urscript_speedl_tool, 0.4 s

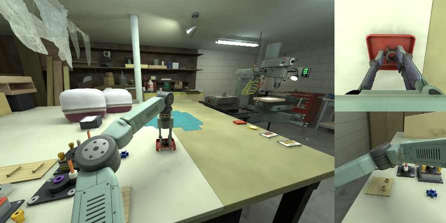R -11 340 558, 0 100 0, 100 0 9, 32. Base. Camera 371, 0 28 96, 100 0 0

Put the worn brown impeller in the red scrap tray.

speedl(in_tool([0.000, 0.001, 0.012, 0.00, 0.00, 0.00]), a=5)
rq_move(203)
set_base([0.000, 0.000, 0.000])
